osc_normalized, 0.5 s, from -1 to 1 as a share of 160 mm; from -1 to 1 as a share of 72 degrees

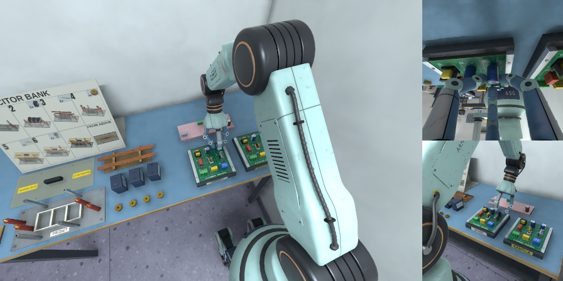R 390 60 867, -53 5 -84, -50 -82 26, 20, tips 0 -20 146, 17 10 146, -13 8 145. Base. Camera 41 191 1489, 52 -15 -84, -28 -96 0

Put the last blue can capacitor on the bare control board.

[0.000, 0.000, -0.013, 0.000, 0.000, 0.000, 0.70, 0.000, -0.022, 0.006, 0.025, 0.028, 0.009, -0.006, 0.007, 0.000, 0.000, 0.000, 0.000]
